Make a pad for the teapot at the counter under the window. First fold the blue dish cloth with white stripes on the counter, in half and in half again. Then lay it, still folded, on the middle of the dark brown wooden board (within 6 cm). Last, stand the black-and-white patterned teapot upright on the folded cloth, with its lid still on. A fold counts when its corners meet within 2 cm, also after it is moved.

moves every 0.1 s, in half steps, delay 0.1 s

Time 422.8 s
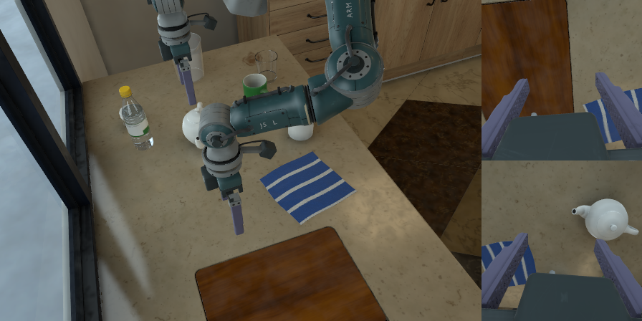C546 R454649450500600500469500595080e451589505 L480667370500600500469500595080e534592376

hold
L504506504500506500500
L512516510500516500493
L525536523500532500500
L541554536500552500489
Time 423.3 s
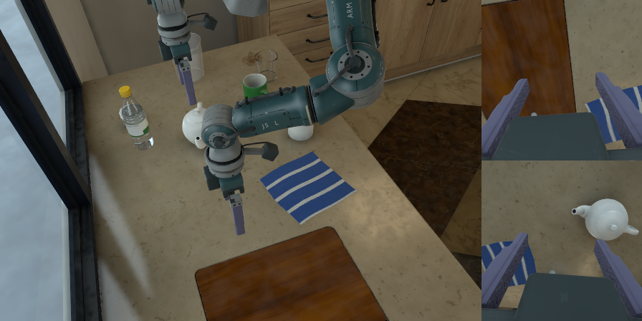C546 R454649450500600500469500595080e451589505 L482670372500600500479500598078e535592376

L554564548500566500500
L560562553500572500496
L564558557500574500500
L568554561500574500496
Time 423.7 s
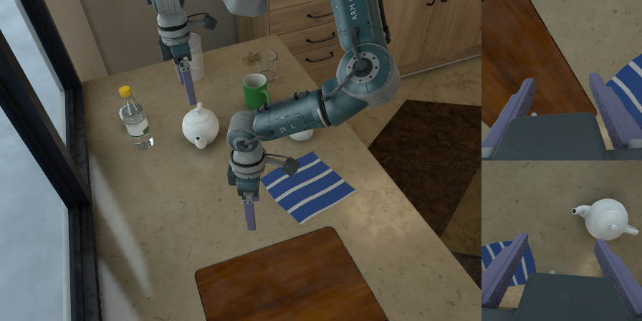C546 R454649450500600500469500595080e451589505 L494682382500600500525500597065e541593377

L569550563500574500500
L571544565500574500500
L571536565502570500500
L569530563502566500497
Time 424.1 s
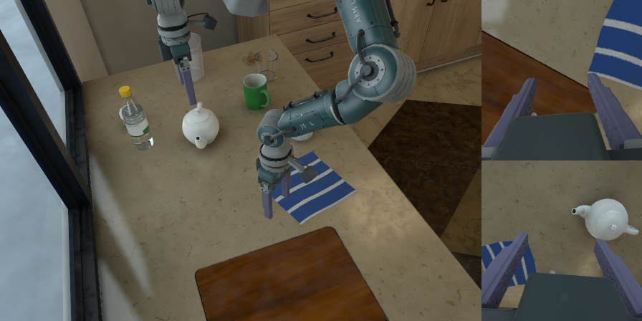C546 R454649450500600500469500595080e451589505 L508691394500600500569500573061e546594379

L556522548500552500500
L539514536500536500500
L519508519500518500500
hold
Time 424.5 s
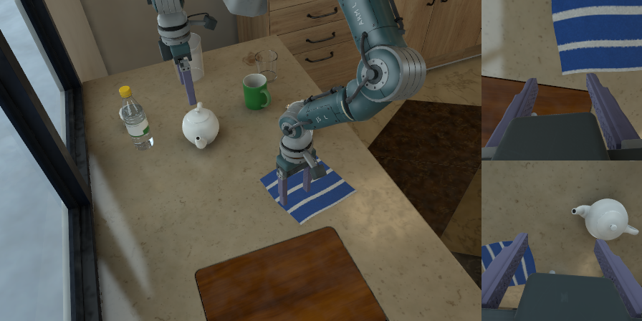C546 R454649450500600500469500595080e451589505 L516695402500600500586500551058e549595380

L500500502500502500500
L500500500
hold
L498502500500500500496
L494508508
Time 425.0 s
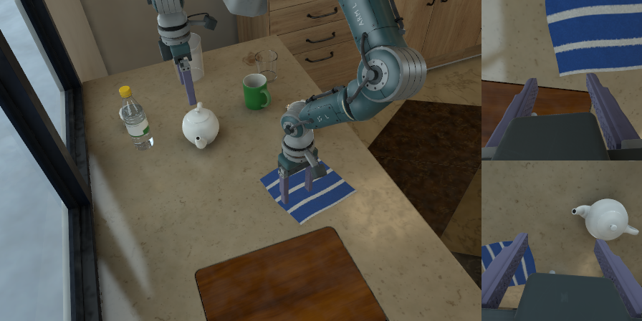C546 R454649450500600500469500595080e451589505 L516695402500600500586500551058e549595380

L487520517500498500485
L477538533
L468550543500498500481
L464558551
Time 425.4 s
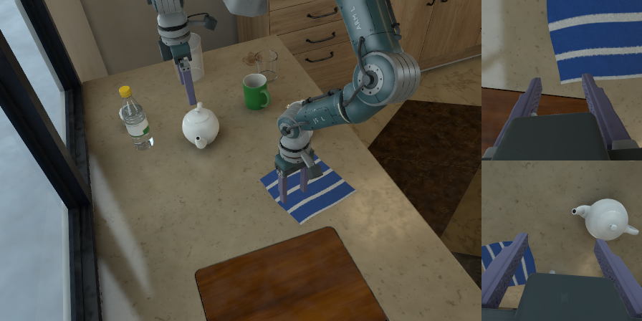C546 R454649450500600500469500595080e451589505 L513700406500600500586500551039e546603385

L464558547500498500495
L473556535
L483550521
L492540510
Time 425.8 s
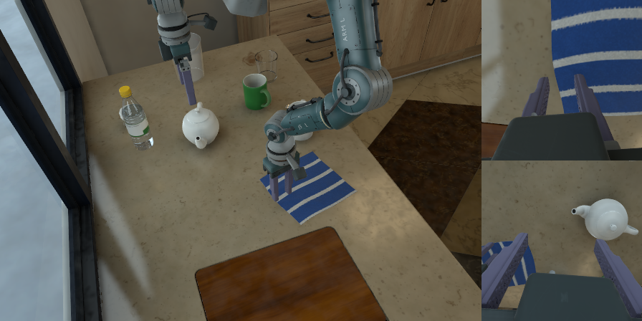C546 R454649450500600500469500595080e451589505 L507711414500600500585500552030e540613395

L498530504
L500520500
L500512500
hold
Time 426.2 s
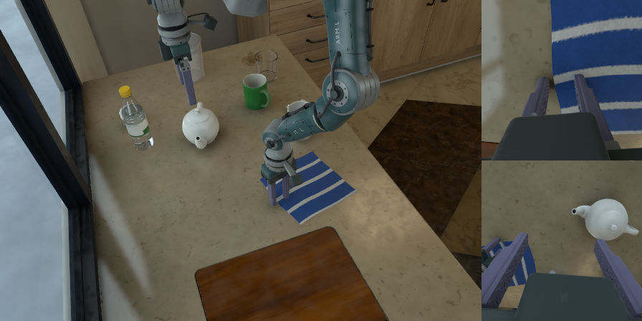C546 R454649450500600500469500595080e451589505 L506716415500600500585500552030e539614398

hold
L500508500498500502490
L502506502
L504504502500500502480
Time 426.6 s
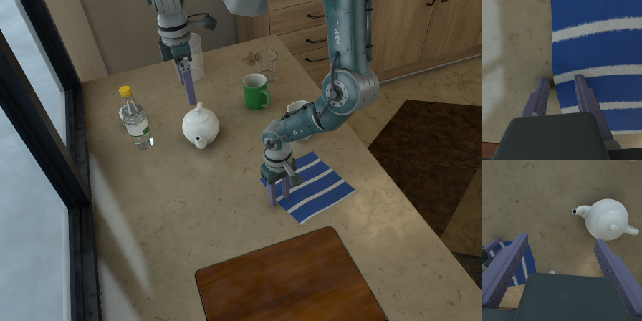C546 R454649450500600500469500595080e451589505 L506716415500600500585500552030e539614398

L506504504
L508504504500500500470
L504504504
L504504502
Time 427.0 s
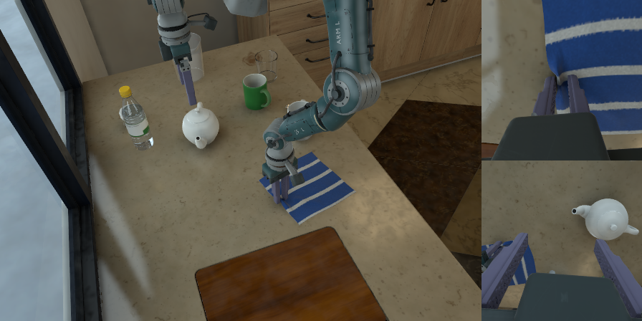C546 R454649450500600500469500595080e451589505 L507716416500600500585499552005e539614398

hold
L504502502
L506490502
L508476504
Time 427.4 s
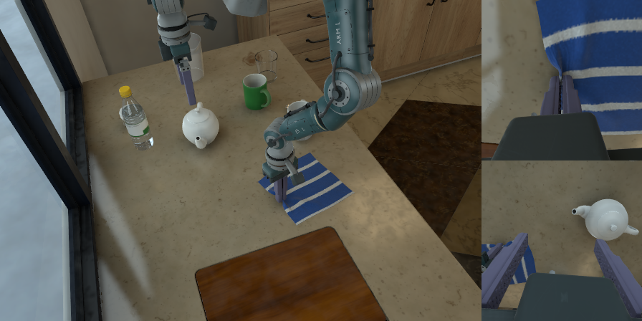C546 R454649450500600500469500595080e451589505 L508716416500600500585500552002e540614397

L514452507
L523436513
L539434524
L551440530
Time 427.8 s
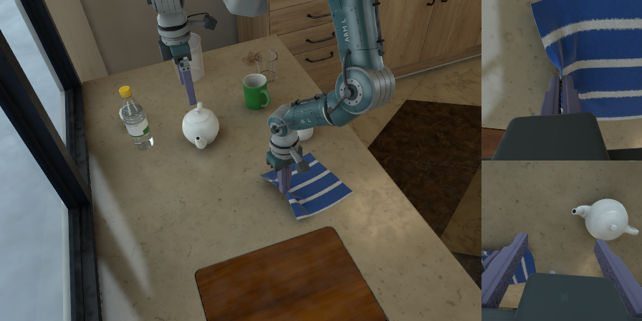C546 R454649450500600500469500595080e451589505 L512705419500600500585500552002e546609392

L562454539
L566468539
L559482536
L543490528
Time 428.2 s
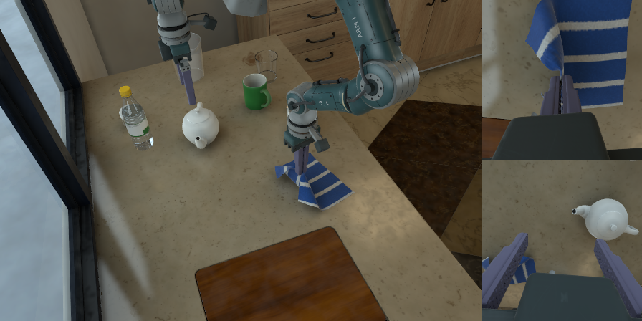C546 R454649450500600500469500595080e451589505 L524698426500600500585500552002e554606391

L523498515
L510500506
hold
hold
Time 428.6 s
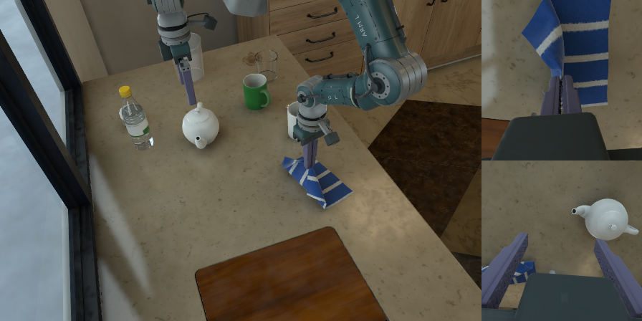C546 R454649450500600500469500595080e451589505 L527697428500600500585500552002e555606392

hold
hold
L508504506
L519510517
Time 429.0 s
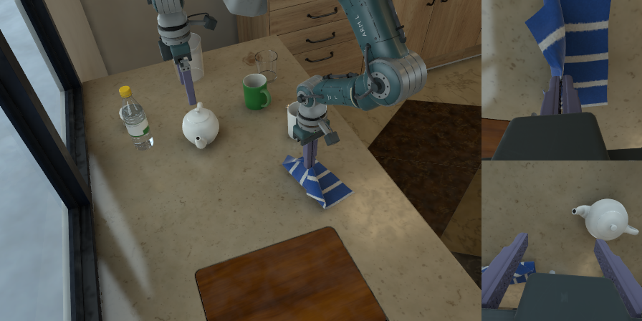C546 R454649450500600500469500595080e451589505 L527698428500600500585500552002e555606392

L535520527
L545530534
L543540530
L535546525
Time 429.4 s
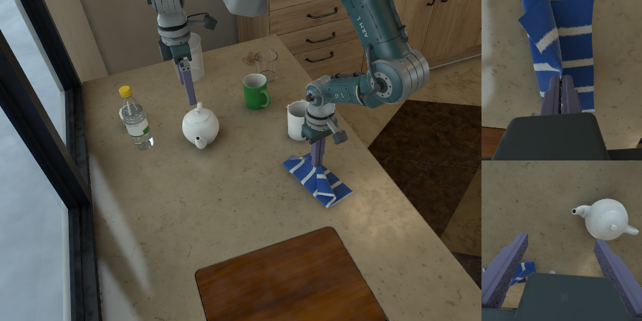C546 R454649450500600500469500595080e451589505 L535703434500600500585500552002e558608398

L525544517
L518542511
L510536504
L504528502
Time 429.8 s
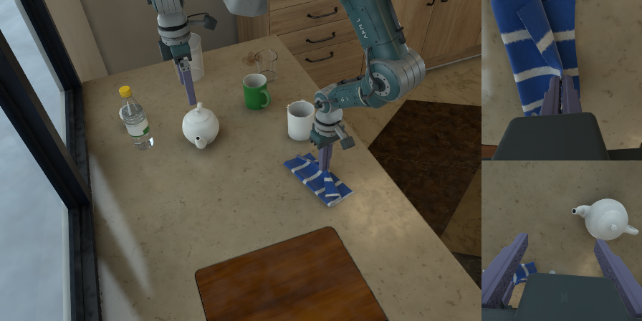C546 R454649450500600500469500595080e451589505 L539711436500600500585500552002e559611403

L502520502
L500512502500500500525
L500506500
hold
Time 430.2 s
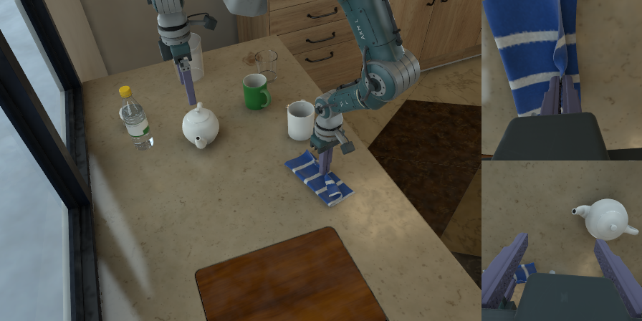C546 R454649450500600500469500595080e451589505 L539714436500600500585500552007e558613405

hold
hold
hold
L500498500
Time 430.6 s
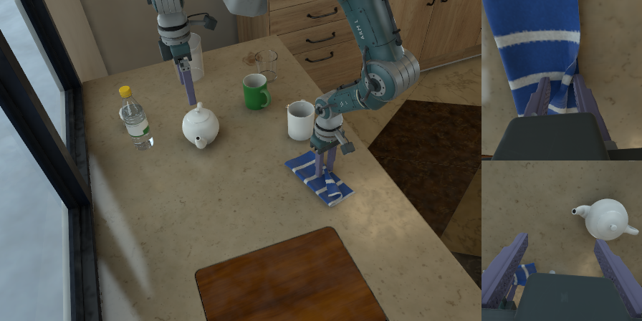C546 R454649450500600500469500595080e451589505 L539714436500600500585500552027e558613405

L500490500
L498480498500500500492
L485472487500500498500
L471472475502500496486
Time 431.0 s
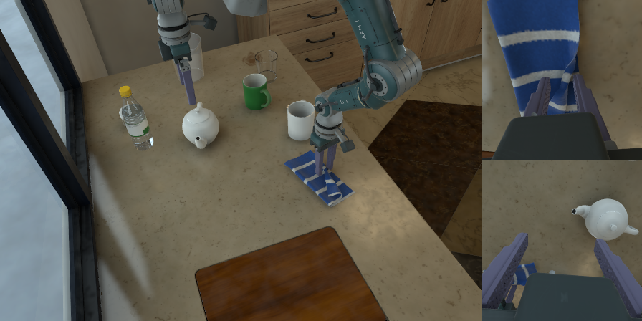C546 R454649450500600500469500595080e451589505 L538711436500600500585499552025e558611403

L463494470504500494500
L467520473
L479534485
L490530494
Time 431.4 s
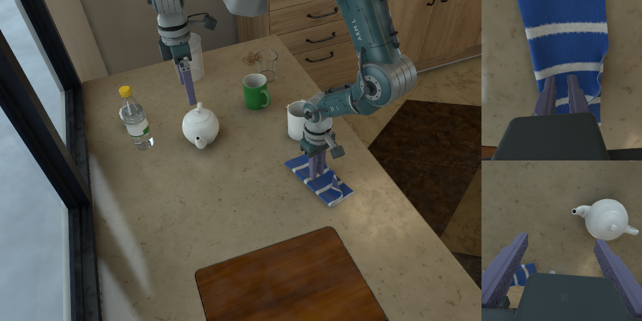C546 R454649450500600500469500595080e451589505 L532713431503600502585496552013e553612400

L498522500
L500514500500500500512
L506508502
L512504504500500500524
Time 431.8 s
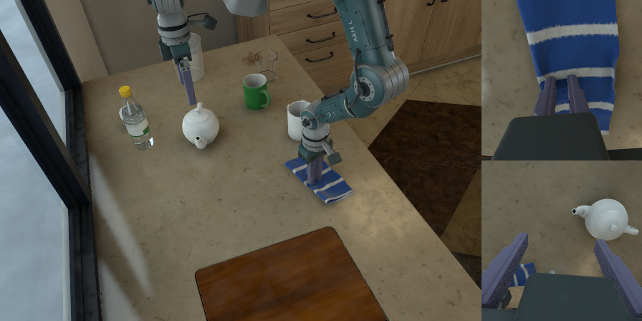C546 R454649450500600500469500595080e451589505 L532716431503600502585496552017e552613401

L514502509
L512504506500500500522
L512504508
L512502506500500498516
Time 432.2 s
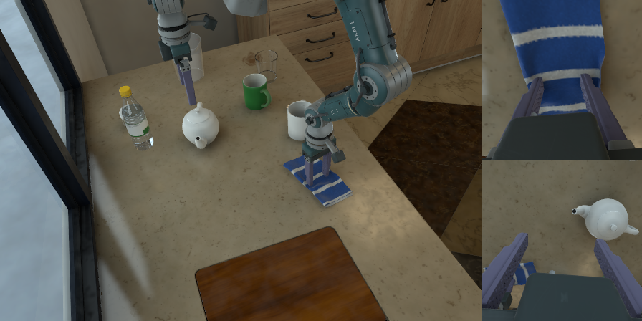C546 R454649450500600500469500595080e451589505 L534716432503600502586497552048e554613402

L514502509
L512504508500500498515
L516504509
L514504509
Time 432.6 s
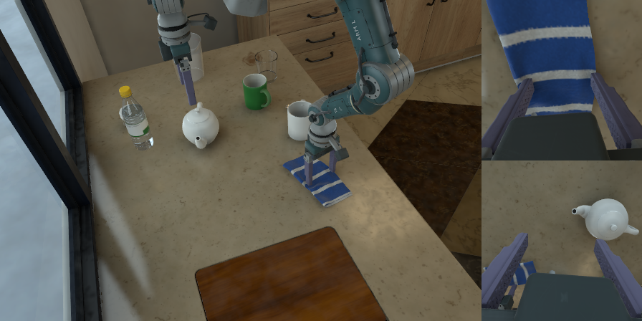C546 R454649450500600500469500595080e451589505 L537715434503600502585497552072e555613403

hold
L508500504
L504490502502500498500
L504478502502496498492
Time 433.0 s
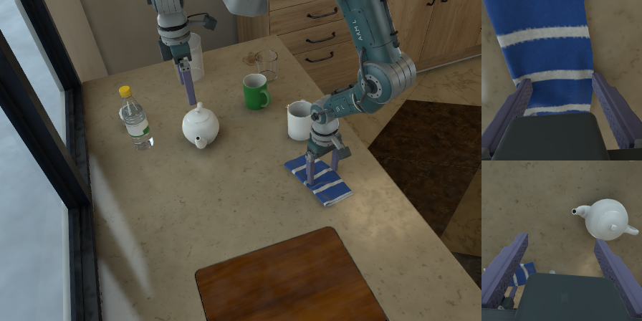C546 R454649450500600500469500595080e451589505 L538715434503600502585496552072e556613403

L504458500500476500500
L506444500498452500486
L508446500496428500500
L506456500496414500483e538476502
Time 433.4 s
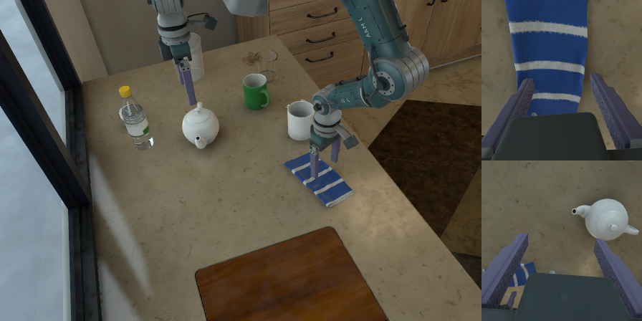C546 R454649450500600500469500595080e451589505 L539706435503600502568497573059e562608401

L508466502496406500500
L508470500496404502491
L508472500496404502500
L508470500498404502493
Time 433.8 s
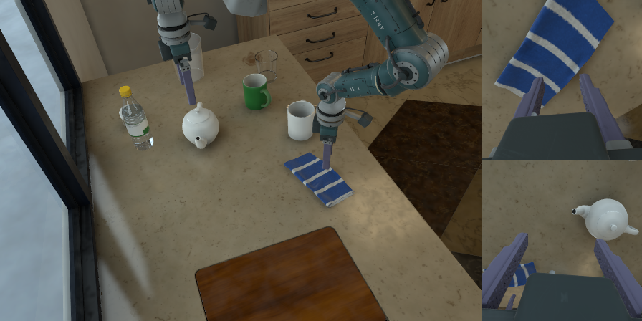C546 R454649450500600500469500595080e451589505 L540699435501600501511499599042e570604404

L508472500498408502500
L508474500498416502497
L506480500498434502500
L504486500498456500500
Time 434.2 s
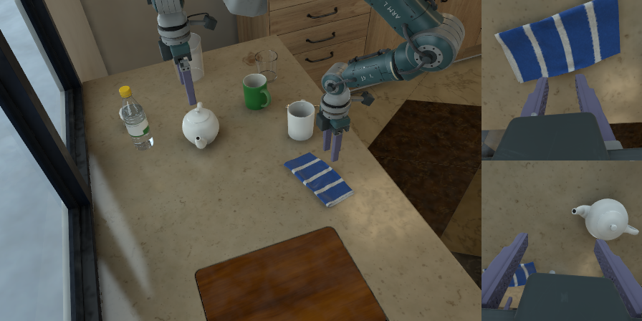C546 R454649450500600500469500595080e451589505 L542694435500600500457500590032e577599410

L502494500500478500500
hold
hold
hold
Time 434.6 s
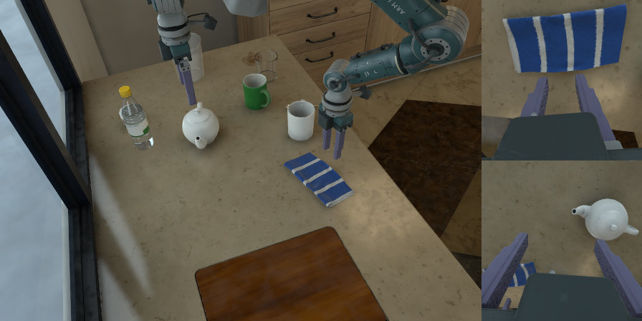C546 R454649450500600500469500595080e451589505 L542693435500600500448500585032e578599411

L502508490
L507518476502500502500
L512534454
L517544439504498502500
L519552429504498502500
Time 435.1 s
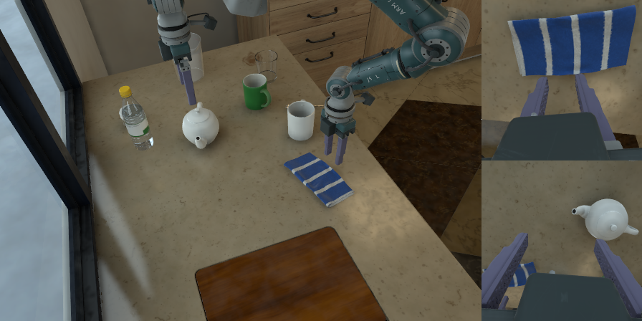C546 R454649450500600500469500595080e451589505 L544698429499600501448499585032e577598407

L521554431506498502500
L516554447504498502500
L510554460
L505548478
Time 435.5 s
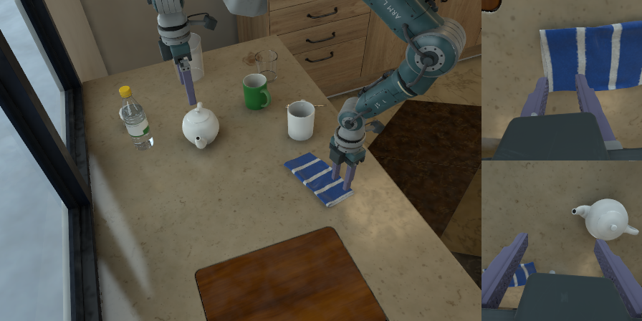C546 R454649450500600500469500595080e451589505 L547708417498600504447495584032e572601402

L502540490
L502528498
L500518500
hold
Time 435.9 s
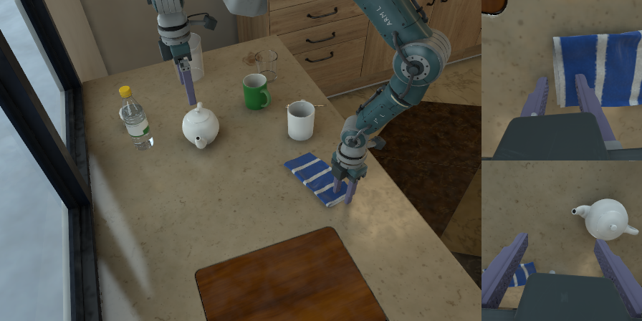C546 R454649450500600500469500595080e451589505 L547716415497600504446495584032e569605404

hold
hold
L498502502500500502489
L498502506500500502479
L496502508
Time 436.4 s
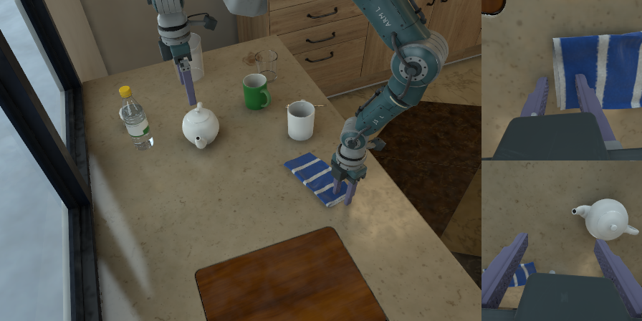C546 R454649450500600500469500595080e451589505 L547716415497600504447495584032e569605404

L494502510502500500468
L496502510
L498502504
hold
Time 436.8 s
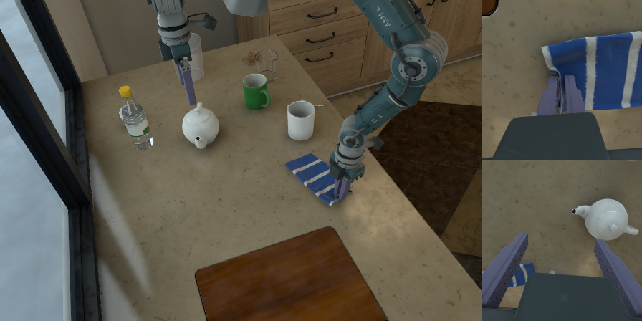C546 R454649450500600500469500595080e451589505 L546716416497600504447495584003e569605404

hold
L498494504
L498480506
L494460512e515478485
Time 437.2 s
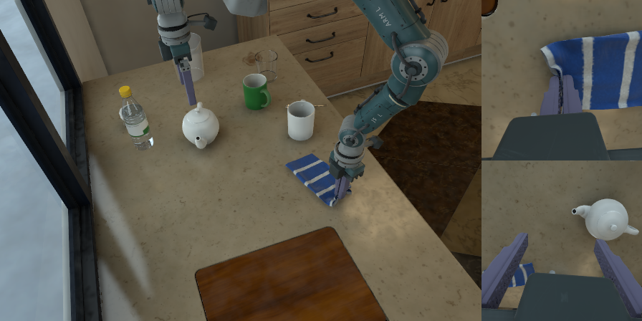C546 R454649450500600500469500595080e451589505 L546714417497600505447495584003e570604404

L487446519
L479444535
L472450545
L466460555
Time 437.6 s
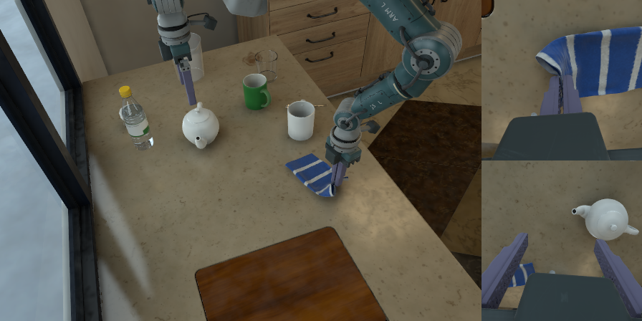C546 R454649450500600500469500595080e451589505 L543704423497600504447495584003e573600403

L464472557
L470484549
L479492535
L489498520
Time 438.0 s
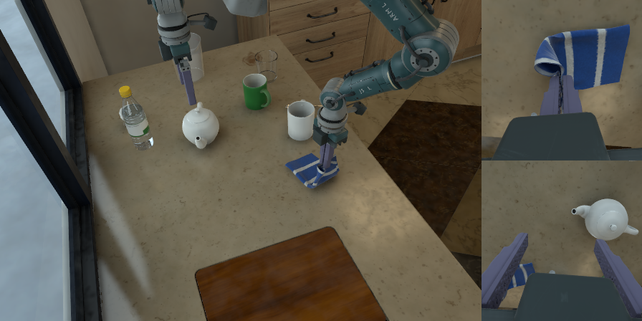C546 R454649450500600500469500595080e451589505 L537700432497600504446495584003e574603408

hold
hold
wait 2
L492502512500502500500
L481506527500506500500
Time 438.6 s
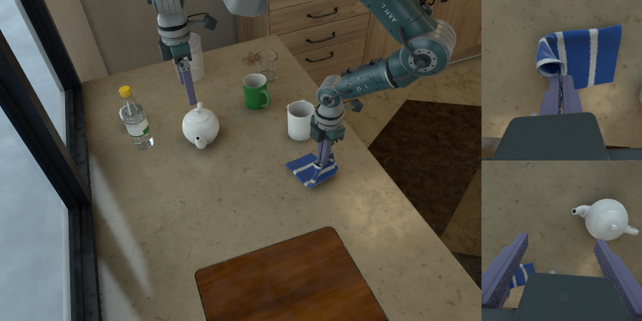C546 R454649450500600500469500595080e451589505 L536700433497600504447495584003e573604409

L470518545500508500500
L468530553
L470542549500504500500
L476546539
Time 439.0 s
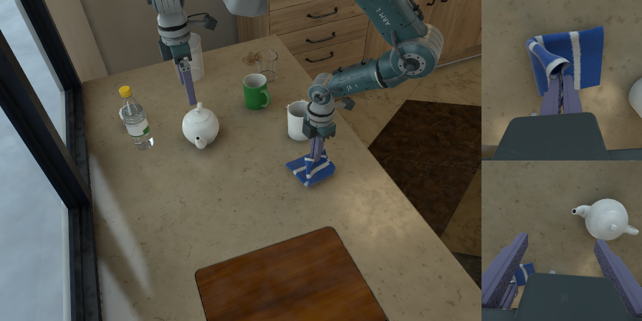C546 R454649450500600500469500595080e451589505 L531704442497600504450495586003e569611418

L485544521
L491536514
L498526504
L500516502500502500524
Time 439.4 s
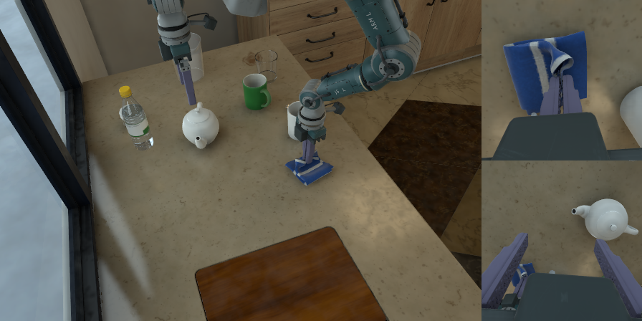C546 R454649450500600500469500595080e451589505 L528712446497600504451495587003e564615422

L500508500
hold
hold
hold
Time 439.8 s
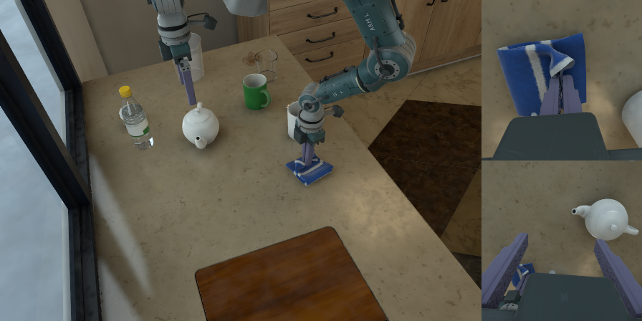C546 R454649450500600500469500595080e451589505 L528714446497600504451495587012e563615423

hold
hold
hold
L500498500
L500488500
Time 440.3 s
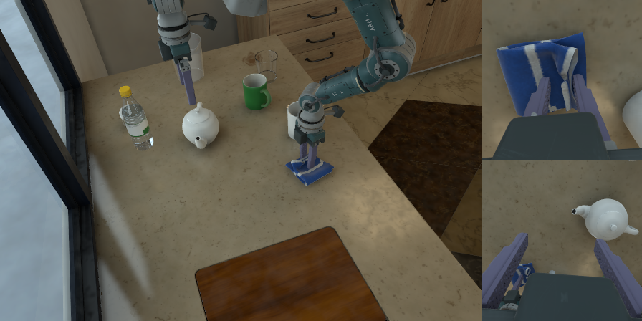C546 R454649450500600500469500595080e451589505 L528714446497600504451495587027e563615423

L502476498500500498492
L511466484500502500500
L519466473500506500486
L523492467498506500500
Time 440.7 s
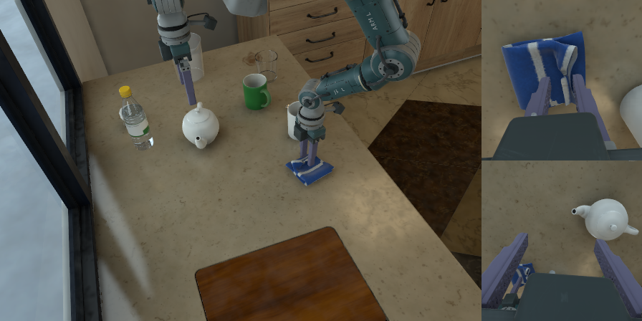C546 R454649450500600500469500595080e451589505 L529709444498600504452495588017e567612419

L517522473498506500500
L511540484
L504536494
L502526500
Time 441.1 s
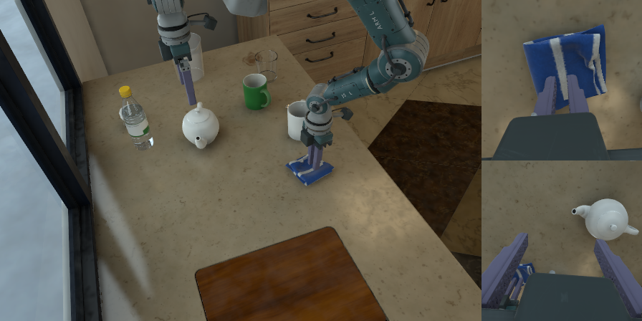C546 R454649450500600500469500595080e451589505 L532713440498600504455496589013e566613418

L500518500500500500509
L498508504
L496504508500500500518
L494504512
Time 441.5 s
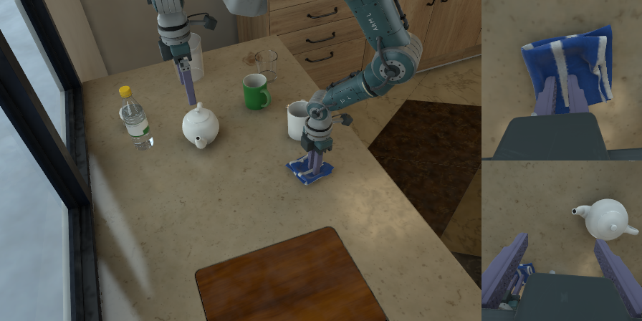C546 R454649450500600500469500595080e451589505 L532715440498600504455496589013e565614419

L493502514500500500526
L496504510
L496504508500500500517
L496504508
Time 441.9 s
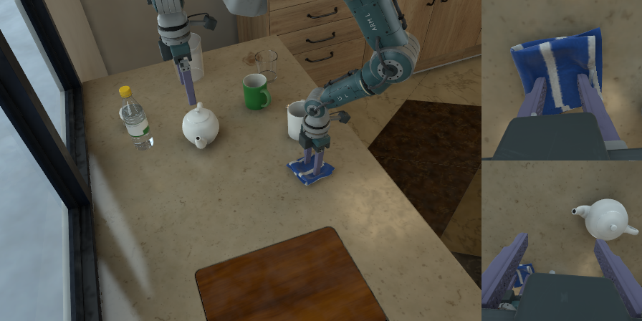C546 R454649450500600500469500595080e451589505 L531715443498600503455496589044e564614421

L496504508502500500509
L494504510502500500500e490504498
L496504508
hold
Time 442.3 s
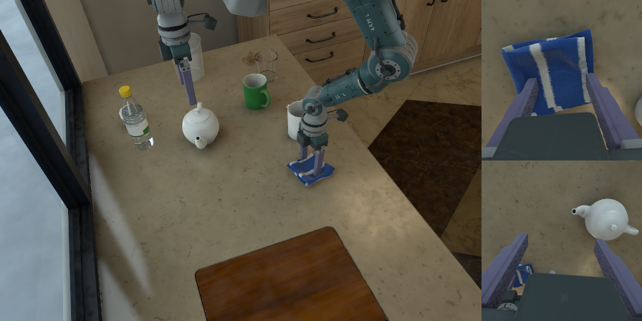C546 R454649450500600500469500595080e451589505 L530715444498600503455496589058e563615421

L498502506
L498494504
L500484504502500500495
L502462500500498500500
